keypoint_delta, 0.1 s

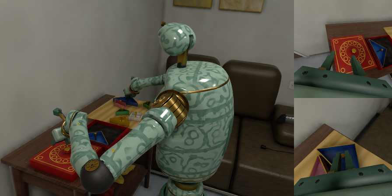R -100 711 1774, -33 70 63, 88 -1 47, 13. L -332 591 927, -49 72 50, 72 1 70, 50. Base. Camera 1529, 2 37 93, 100 -6 0

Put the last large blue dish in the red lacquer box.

R501473499508501502485501490 L500500500
